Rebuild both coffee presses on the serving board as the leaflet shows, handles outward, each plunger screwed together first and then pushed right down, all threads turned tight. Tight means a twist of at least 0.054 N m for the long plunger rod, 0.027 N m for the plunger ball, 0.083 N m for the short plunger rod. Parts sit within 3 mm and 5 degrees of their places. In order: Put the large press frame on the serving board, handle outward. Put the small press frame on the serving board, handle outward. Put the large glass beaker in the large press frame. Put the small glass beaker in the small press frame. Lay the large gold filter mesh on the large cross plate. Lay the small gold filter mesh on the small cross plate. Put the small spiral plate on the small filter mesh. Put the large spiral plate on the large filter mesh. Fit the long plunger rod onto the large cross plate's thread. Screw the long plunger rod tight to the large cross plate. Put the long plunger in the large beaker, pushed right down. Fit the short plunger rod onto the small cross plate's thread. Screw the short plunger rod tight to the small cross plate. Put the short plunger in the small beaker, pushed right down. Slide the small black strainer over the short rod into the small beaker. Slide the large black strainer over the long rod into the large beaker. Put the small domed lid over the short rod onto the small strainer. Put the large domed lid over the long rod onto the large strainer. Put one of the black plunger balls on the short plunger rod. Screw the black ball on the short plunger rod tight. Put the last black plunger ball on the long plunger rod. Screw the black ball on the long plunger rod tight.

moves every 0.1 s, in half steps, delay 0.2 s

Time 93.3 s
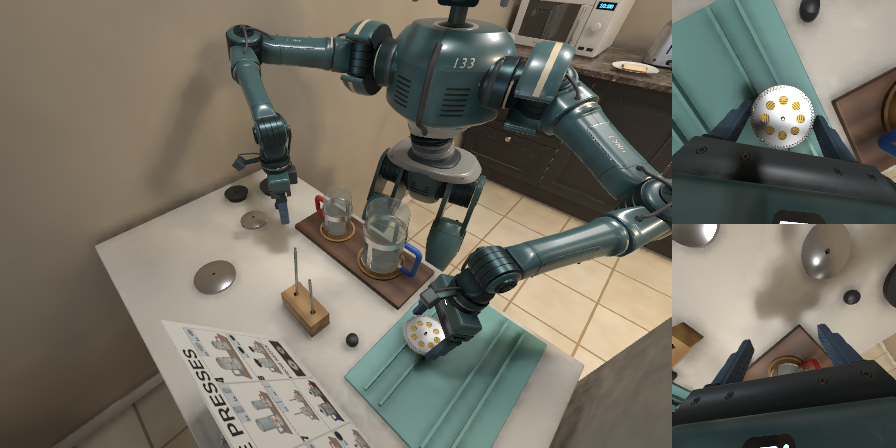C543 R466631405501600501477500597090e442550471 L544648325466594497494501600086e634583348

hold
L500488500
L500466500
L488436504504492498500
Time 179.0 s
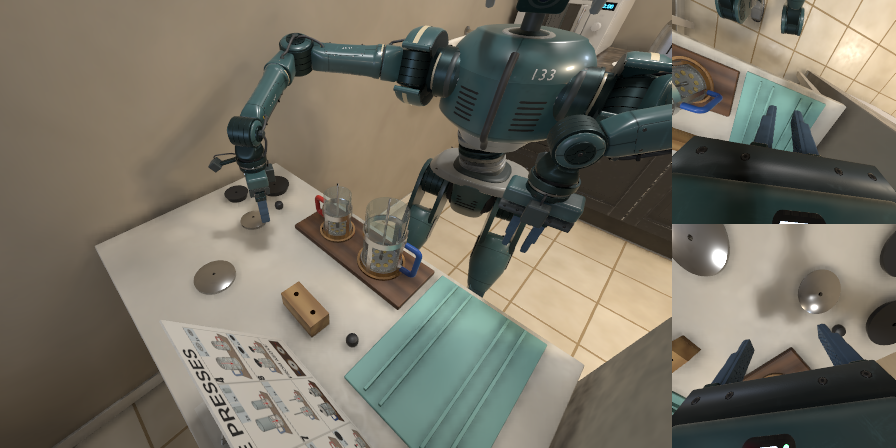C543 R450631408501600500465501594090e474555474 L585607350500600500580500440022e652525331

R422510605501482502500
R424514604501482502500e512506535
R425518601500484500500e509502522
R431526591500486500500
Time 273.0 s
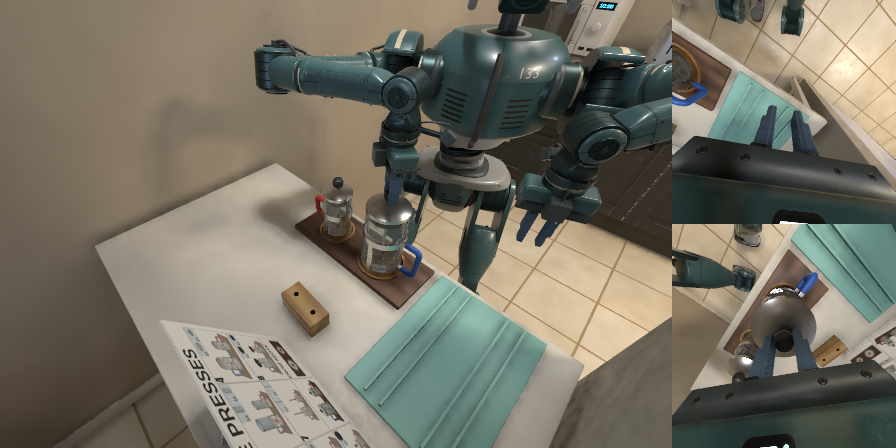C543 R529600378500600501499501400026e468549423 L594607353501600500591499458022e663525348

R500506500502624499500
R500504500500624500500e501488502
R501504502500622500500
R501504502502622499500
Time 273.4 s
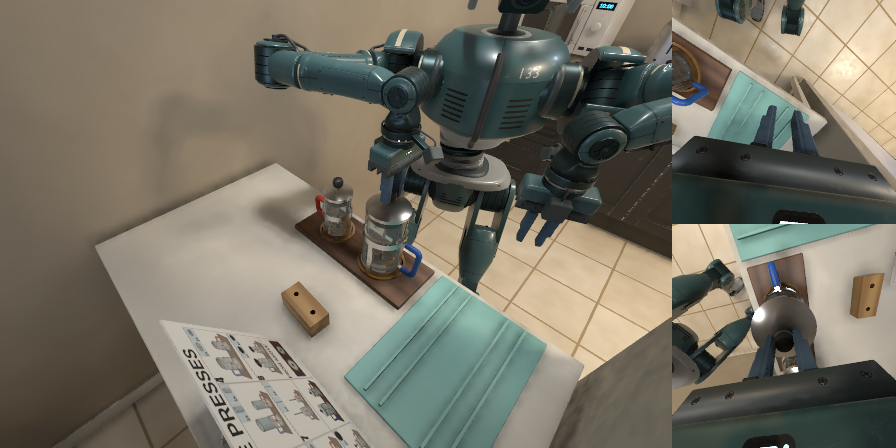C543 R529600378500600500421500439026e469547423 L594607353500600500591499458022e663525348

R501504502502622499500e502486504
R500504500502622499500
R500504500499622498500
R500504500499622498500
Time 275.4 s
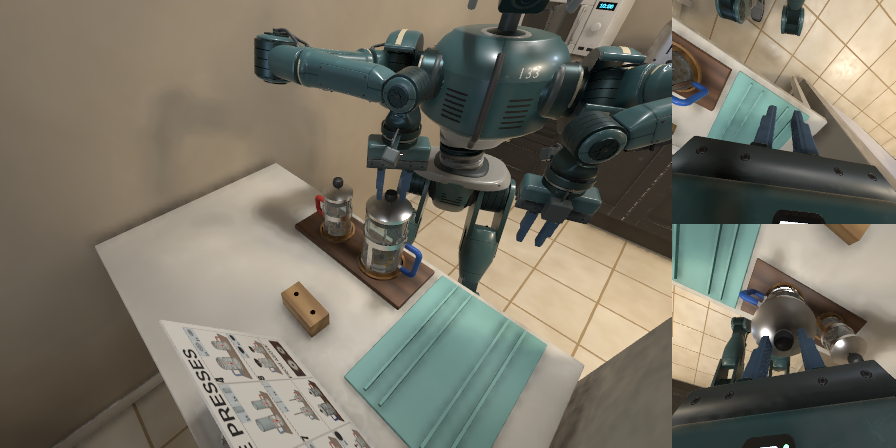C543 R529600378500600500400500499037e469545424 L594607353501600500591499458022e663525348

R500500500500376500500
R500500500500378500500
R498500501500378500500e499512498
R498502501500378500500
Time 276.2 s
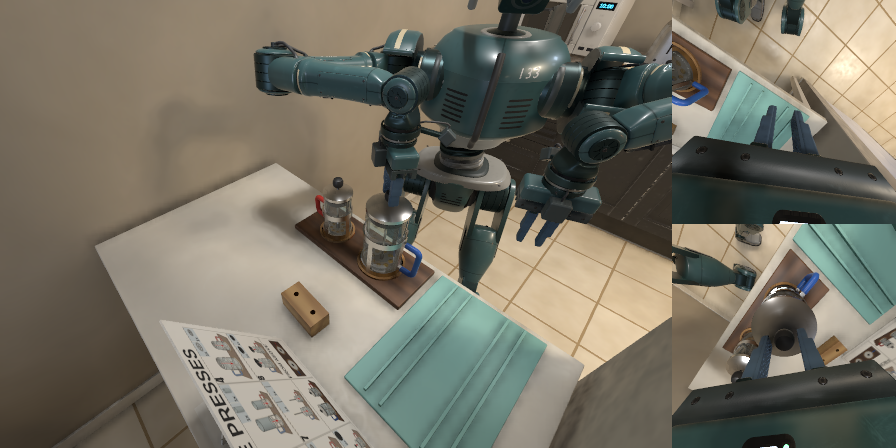C543 R528600378500600501523501403037e468550423 L594607353501600500591499458022e663525348

R500500500500376500500e499510498
R500500500500378500500
R500502500500378500500
R500502500500378500493e501508497
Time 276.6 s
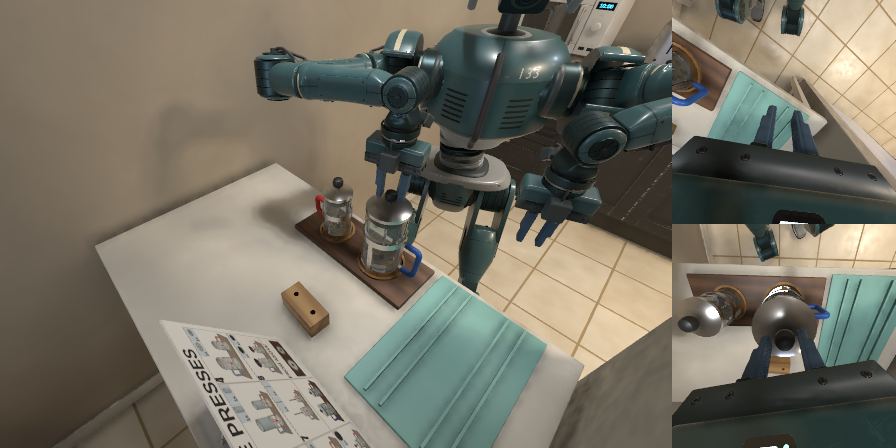C543 R528599378500600501591500458037e468553422 L594607353501600500591499458022e663525348

R500500500500378500500
R500500500500386500500
R500500500500426500500
R500500500500472500500
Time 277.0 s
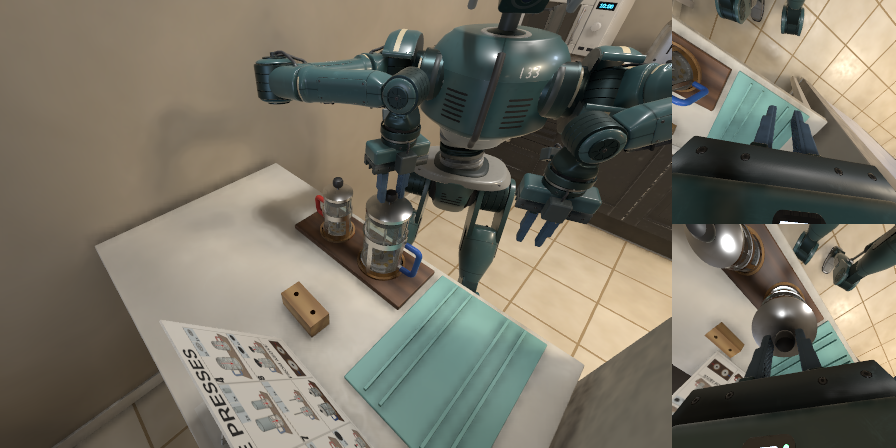C543 R528600378500600501590500544030e468555422 L594607353501600500591499458022e663525348

hold
hold
hold
hold
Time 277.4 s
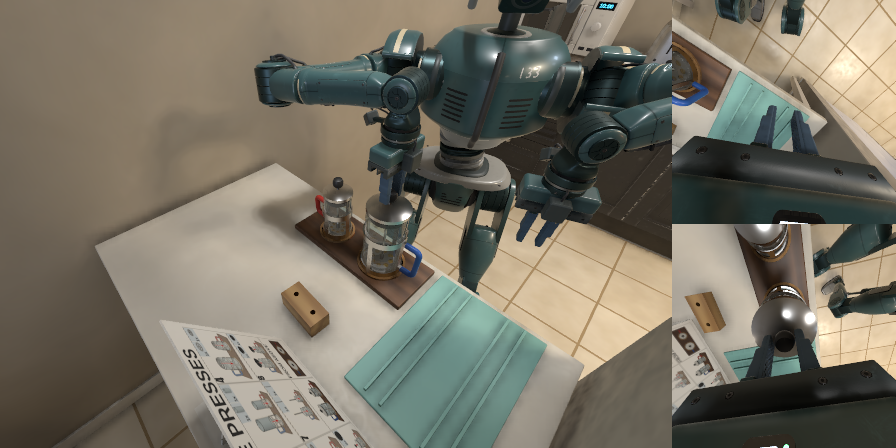C543 R528600378500600501571499571030e468556421 L594607353501600500591499458022e663525348

R500502500500550500489e499492503
R500502500500600500500
R500502500500622500500
R500502500500622500500
R500502500500622500500e501488502
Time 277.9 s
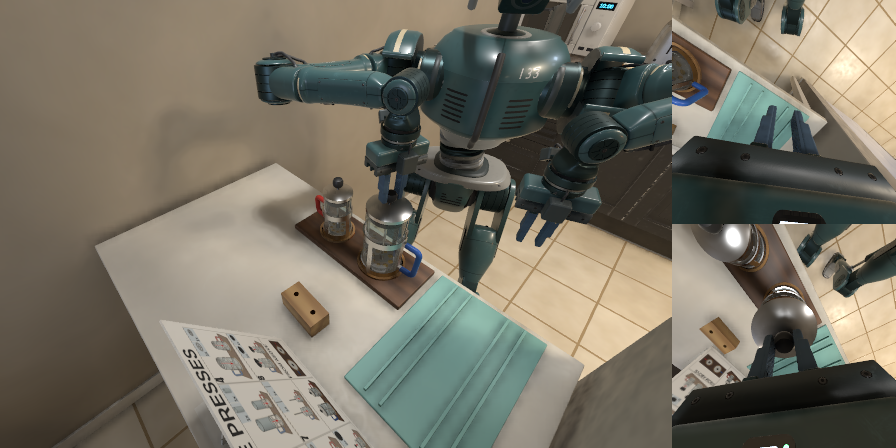C543 R529600378500600501595500532026e468555422 L594607353501600500591499458022e663525348

R500502500500622500492
R500502500500622500500
R500502500500622500500e501488502
R500502500500622500500
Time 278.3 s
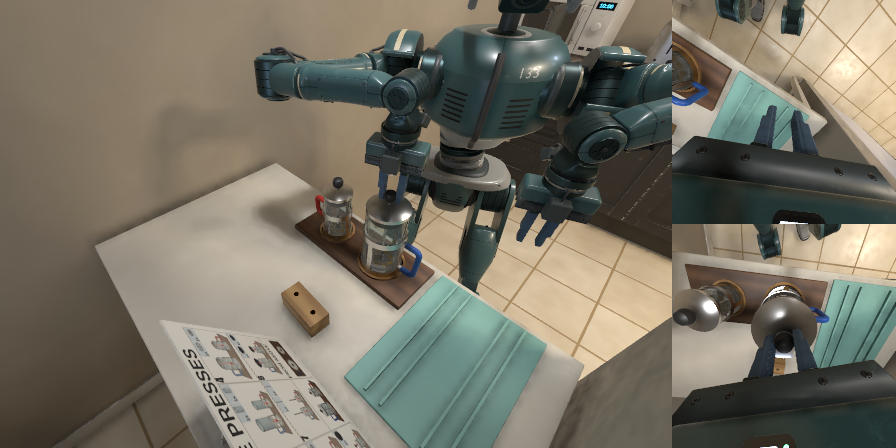C543 R529600378500600501584500446026e468553422 L594607353500600500591499458022e663525348

R500502500500624500500
R500502500500624500500e501488502
R498502501500622500500
R498502501500622500500
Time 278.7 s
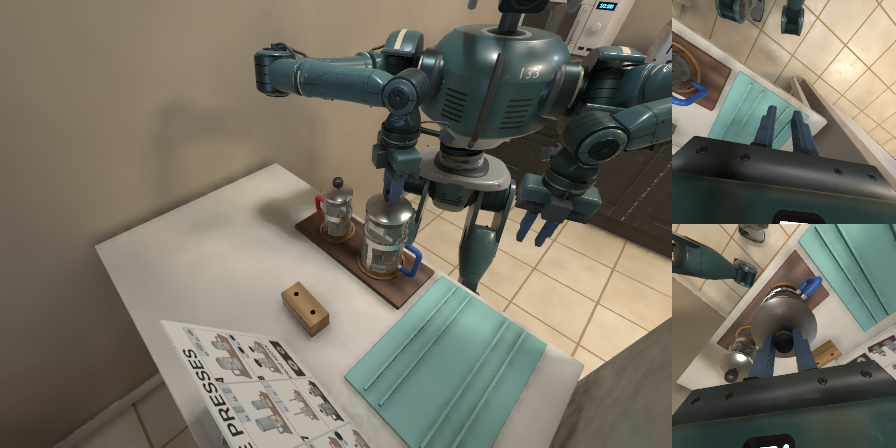C543 R529600378500600501510501400026e468551422 L594607353501600500591499458022e663525348

R500502500500622500500e501490502
R500502500500622500500
R500502500500624500500e500484504
R500502500500624500500
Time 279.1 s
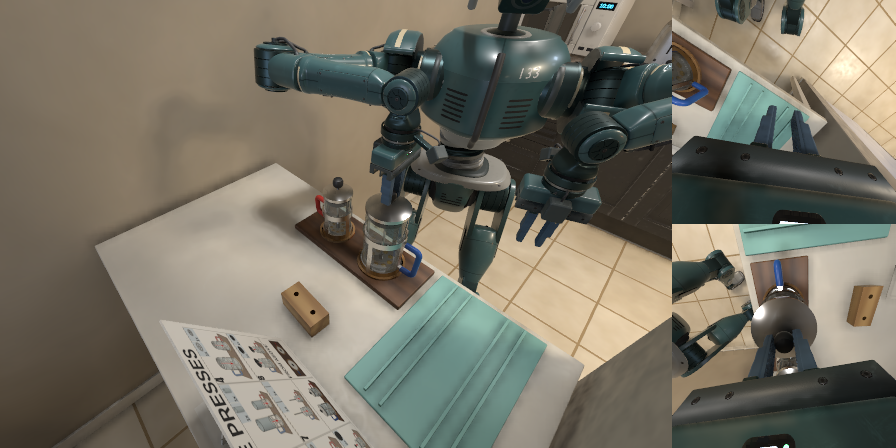C543 R529600378500600500428500430026e468548423 L594607353501600500591499458022e663525348

R500502500500622500500
R501502502499622498500
R501502502499622498500e504484503
R500502500502622499500
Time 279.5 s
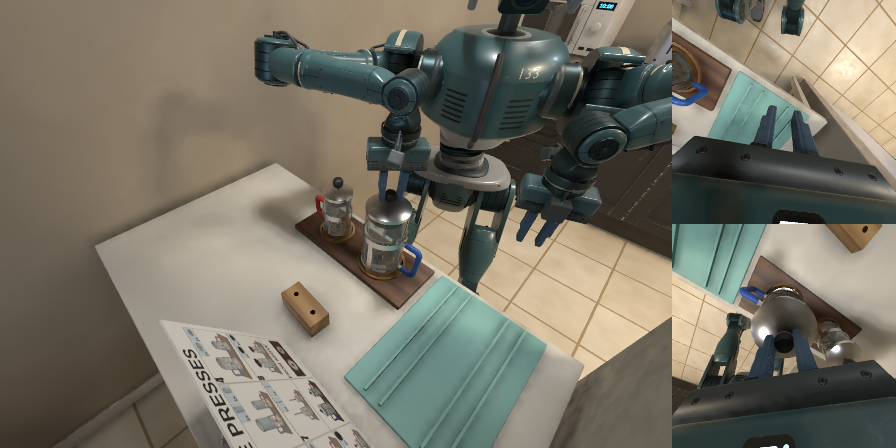C543 R528600378499600500401499513026e469545423 L594607353501600500591499458022e663525349

R502502499502622499500
R502502499499622498500
R503502501499622498500e503482505
R503502501499622498500
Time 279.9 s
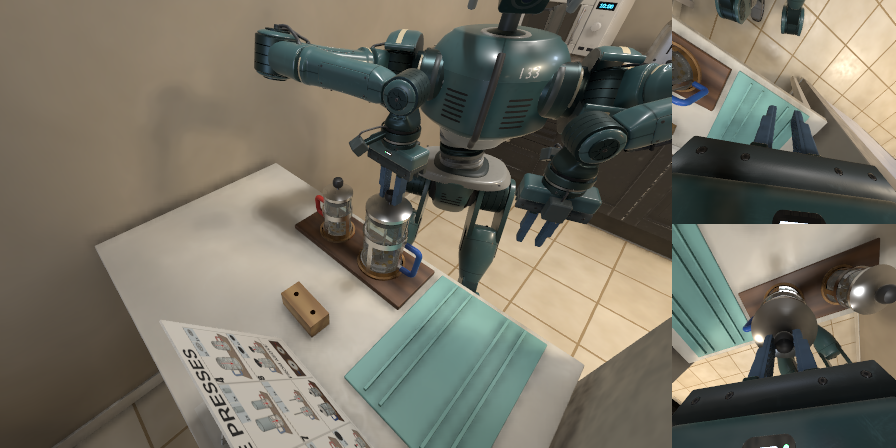C543 R528600378500600501448499585026e469543424 L594607353501600500591499458022e663525348

R502502499500606500511
R500500500500524500500
R499498498500434500500
R500496500500386500500
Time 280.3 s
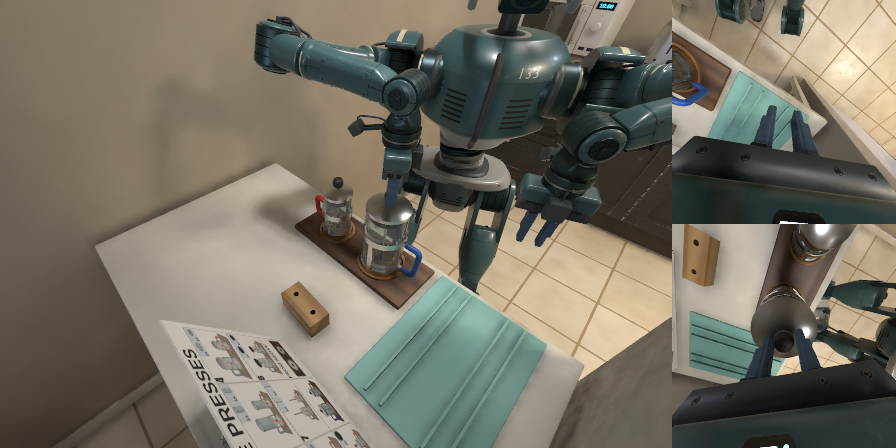C543 R529601378499600501522499597035e470539424 L594607353501600500591499458022e663525348

R500496500500378500500e497510499
R500498500500378500500
R500498500500378500500
R500500500500378500500
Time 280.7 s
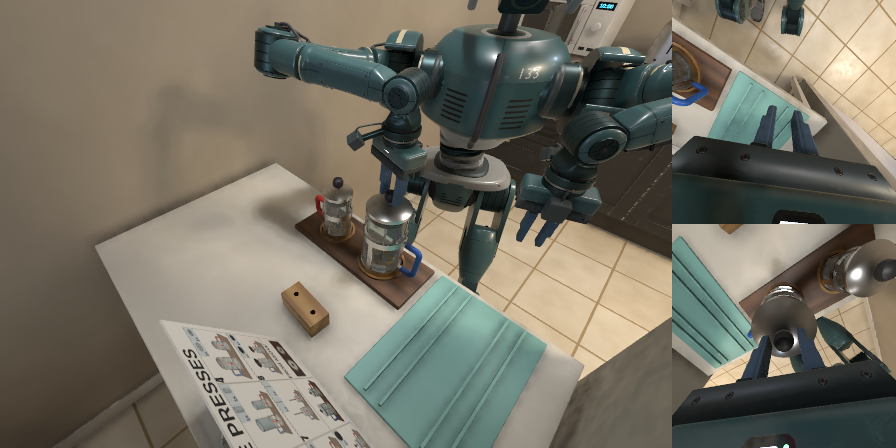C543 R529600378500600501446499584037e469542424 L594607353501600500591499458022e663525349

R500500500500376500500e496512500
R500500500500378500500
R500500500500378500500
R500502500500378500500
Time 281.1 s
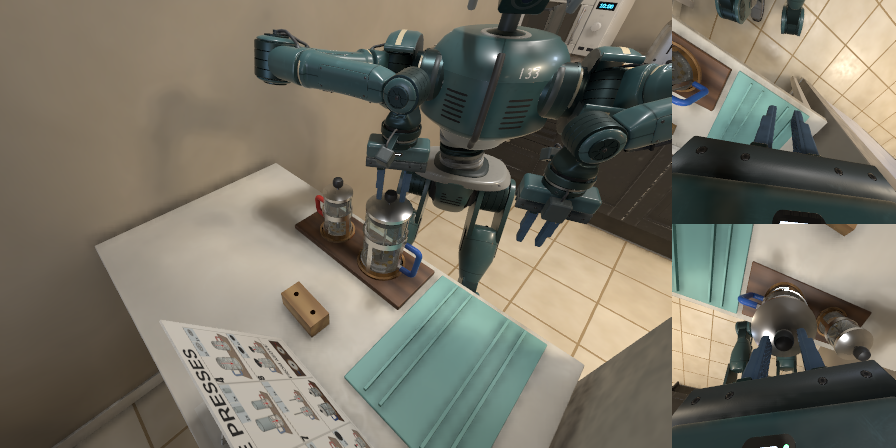C543 R529600378500600501401500510037e469545424 L594607353501600500591499458022e663525349

R500500500500378500500e499510498
R500500500500376500500
R500500500500376500500
R500502500500378500500e499510498
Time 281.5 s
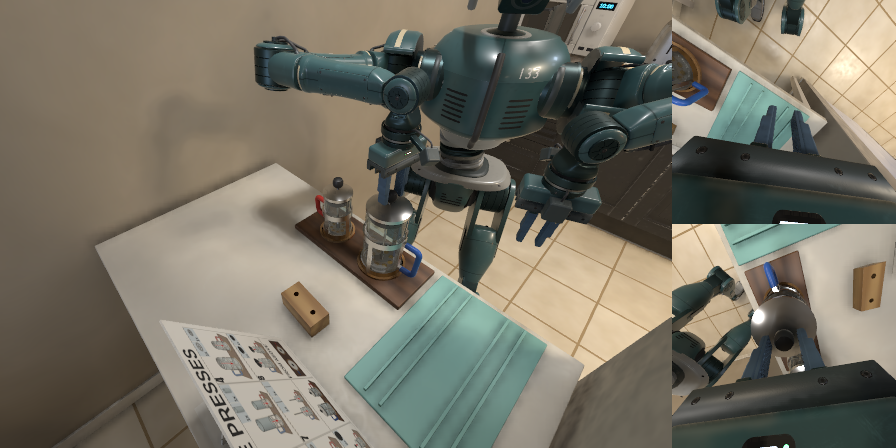C543 R529600378500600501430500429037e469548423 L594607353501600500591499458022e663525349

R500500500500378500500
R500500500500378500500
R500500500500378500500
R500500500500378500500e501508497
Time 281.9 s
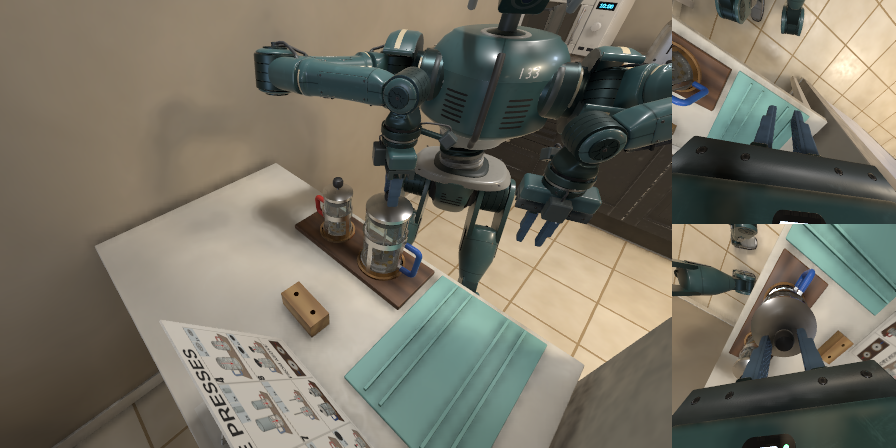C543 R529600378500600501512501401037e468550423 L594607353501600500591499458022e663525348

R500500500500378500493
R500500500500378500500
R498500501500386500500
R500500500500426500500e500500500
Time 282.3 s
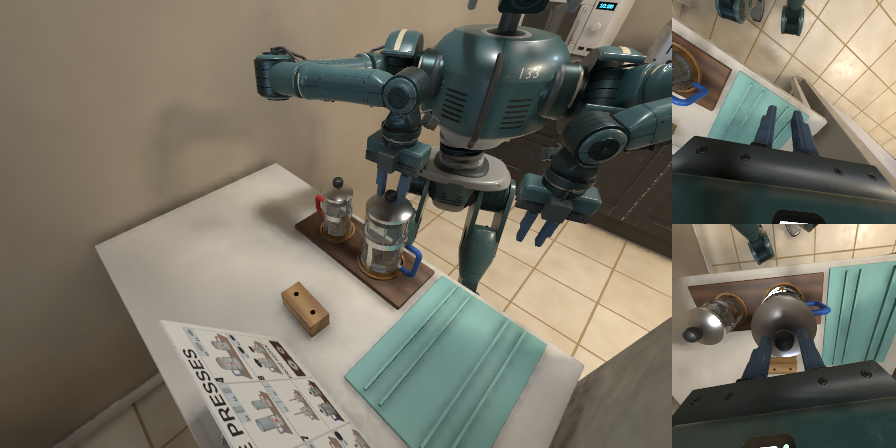C543 R529600378500600501585500447032e468552422 L594607353501600500591499458022e663525348

R500500500500472500500
hold
hold
hold
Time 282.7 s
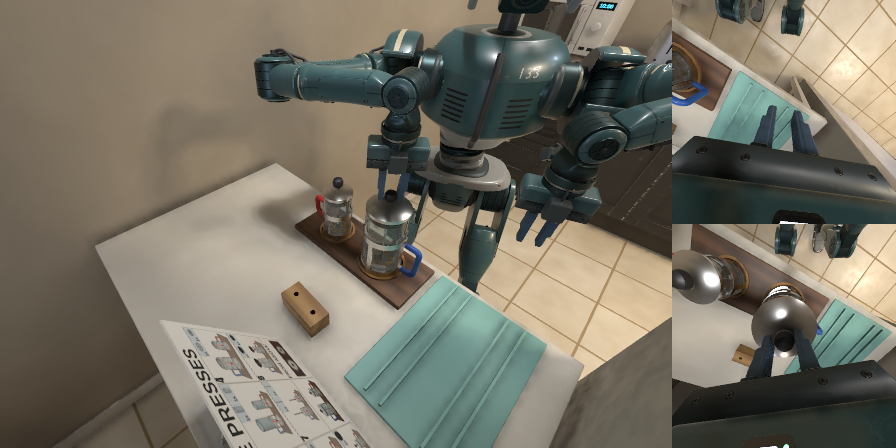C543 R529600378500600501599500489030e468553422 L594607353501600500591499458022e663525348

hold
R500502500500550500489
R500504500500600500500
R500504500500620500500
R500506500500622500500e499492503
R500506500500622500493
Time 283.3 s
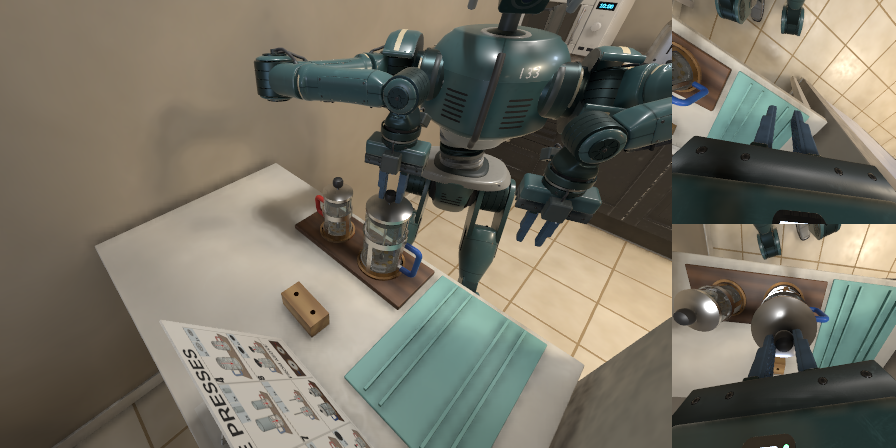C543 R529600378500600501584500445026e468553422 L594607353501600500591499458022e663525348

R498506501500622500500e498488505
R498506501500624500500
R500506500500622500500
R500506500500622500500
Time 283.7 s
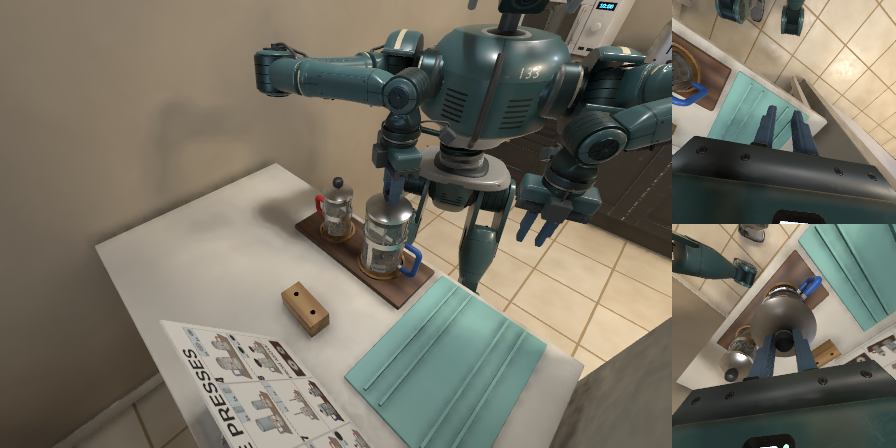C543 R529600378500600500510500400025e468551422 L594607353501600500591499458022e663525348

R498506501500622500500e498488505
R498506501500622500500
R500506500500622500500
R500506500500624500500e501488502
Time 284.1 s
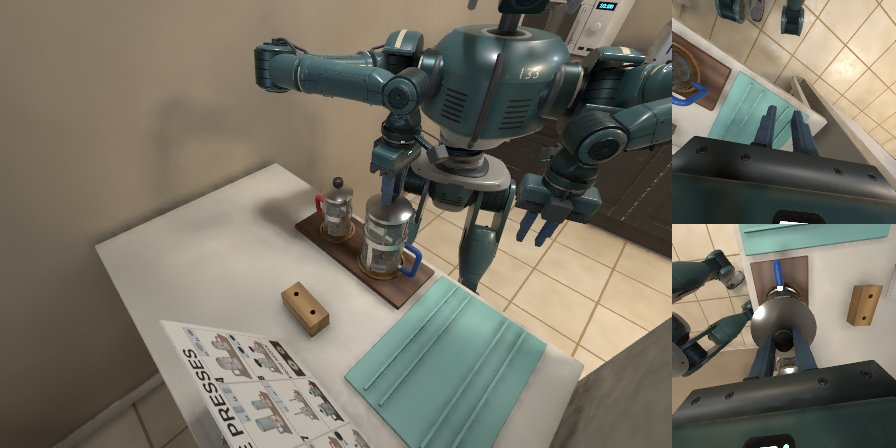C543 R529600378500600501428500430025e468548423 L594607353501600500591499458022e663525348

R499506503500622500500
R499506503500622500500
R501506502502622499500e503488501
R501506502502622499500
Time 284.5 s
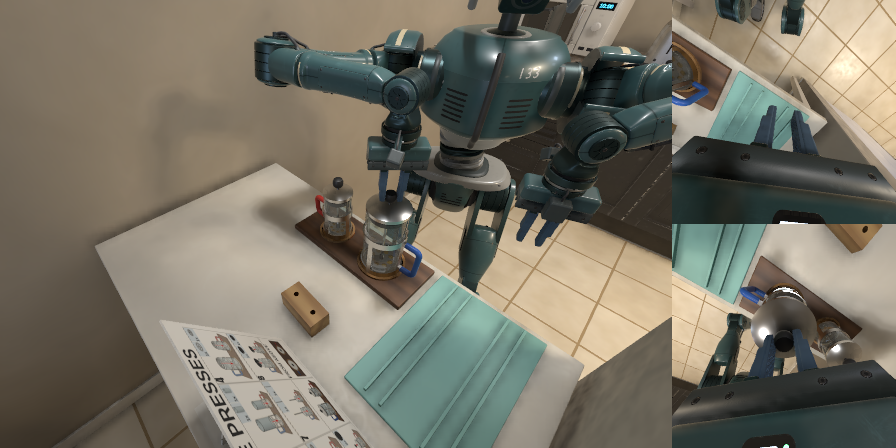C543 R529600378500600500401500513025e469546423 L594607353500600500591500458022e663525348

R501506502499622498500
R501504502499622498500e504486503
R500504500502622499500
R500504500502622499500
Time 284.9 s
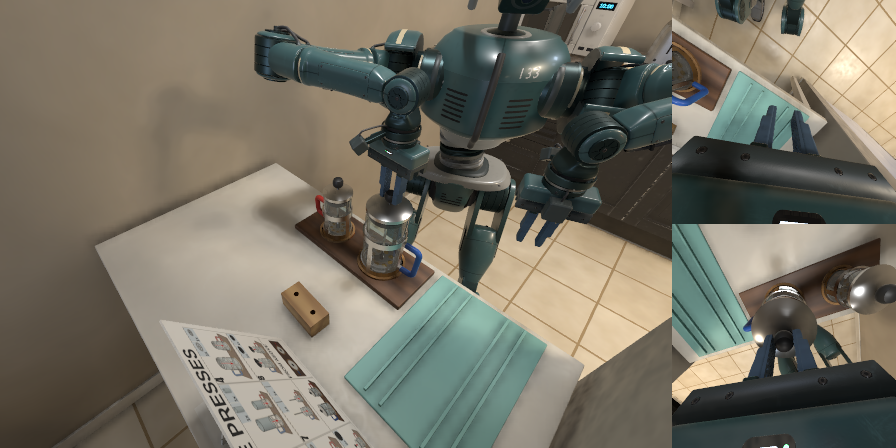C543 R528600378500600500448500585026e469543424 L594607353501600500591499458022e663525348

R501504502500608500511
R501504502500524500500
R500502500500434500500e498504501
R500498500500386500500
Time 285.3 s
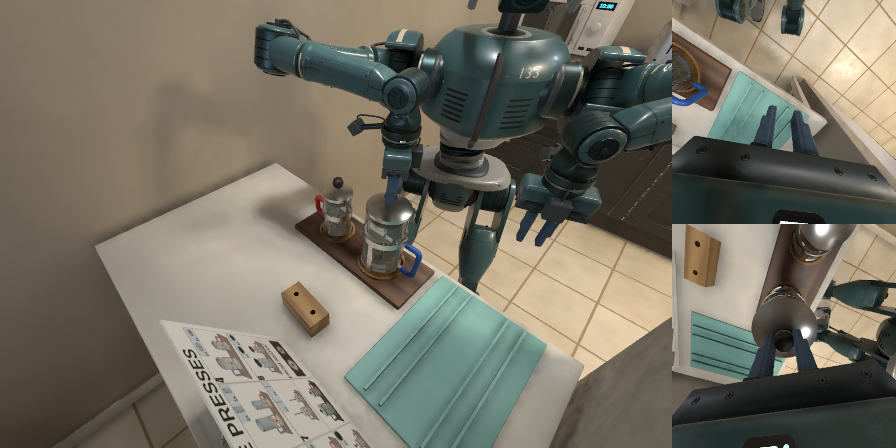C543 R528600378499600501523500597030e470540424 L594607353501600500591499458022e663525348

R500496500500378500500
R500498500500378500500
R500500500500378500500
R500500500500376500500e499508498
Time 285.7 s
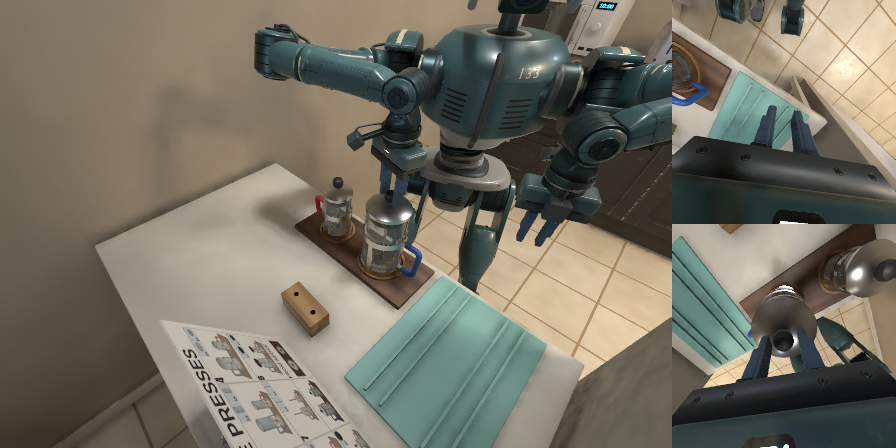C543 R529600378500600500446500584037e469542424 L594607353501600500591499458022e663525348

R500500500500376500500
R500500500500378500500
R500500500500378500500
R500500500500378500500
